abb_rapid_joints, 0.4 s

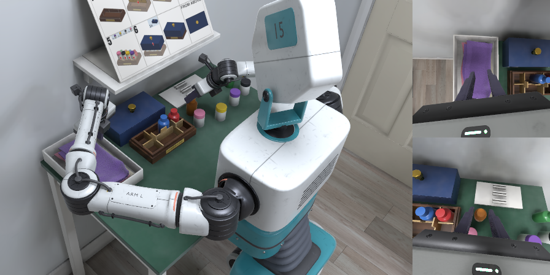R joints 63 58 -72 111 -135 72 -119, 567 -291 85, 57 -6 -82, -10 -99 0, 44. L joints 87 34 -83 85 78 -79 -122, 602 150 141, 30 -12 -95, 10 -98 15, 37. Torso joints 327. Base. Camera -263 754 1194, 41 -58 -70, -76 -64 8
T_ROB_R: MoveAbsJ [63.4,58.4,-71.5,111.2,-134.6,71.9,-118.9], vmax, fine, tool0;
T_ROB_R: g_MoveTo 43.9;
T_ROB_L: MoveAbsJ [86.9,33.9,-82.6,84.6,77.6,-78.8,-122.1], vmax, fine, tool0;
T_ROB_L: g_MoveTo 37.0;
Set_torso [327.1];
Set_base [0.0,0.0,0.0];

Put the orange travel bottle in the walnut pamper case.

T_ROB_R: MoveAbsJ [62.6,57.7,-72.0,109.6,-135.8,70.4,-118.9], vmax, fine, tool0;
